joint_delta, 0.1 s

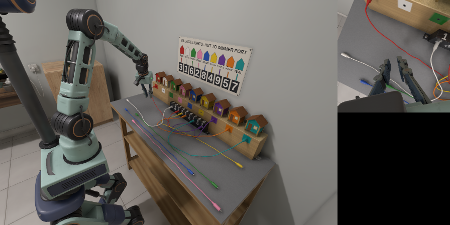R joints -28 20 1 105 5 36 -16, 503 286 122, 25 21 -94, 67 -74 1, 21. Torso joints 281. Base. Camera 51 -600 598, 49 69 -53, 82 -57 2

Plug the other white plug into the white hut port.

R499515538480508513445500 B500500500
